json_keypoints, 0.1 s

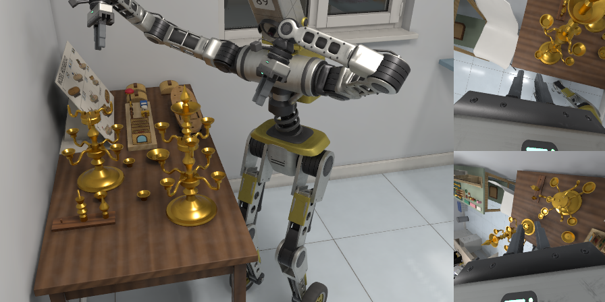R 418 -473 1289, 45 36 -82, -18 -86 -48, 22. L 337 97 1208, 44 -19 -88, -63 -77 -15, 24. Base. Camera 1382 758 1743, -70 -52 -50, -59 81 -1
{"right": {"points": [364.0, -515.9, 1386.8, 421.6, -454.6, 1298.7, 414.2, -490.8, 1278.7]}, "left": {"points": [284.6, 119.8, 1312.8, 323.7, 79.8, 1204.4, 351.2, 113.5, 1210.8]}, "base": [0.0, 0.0, 0.000]}

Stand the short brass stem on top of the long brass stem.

{"right": {"points": [379.4, -502.7, 1369.7, 440.0, -431.1, 1286.9, 427.7, -493.1, 1254.7]}, "left": {"points": [284.6, 119.6, 1313.0, 323.8, 79.7, 1204.6, 351.3, 113.3, 1211.0]}}
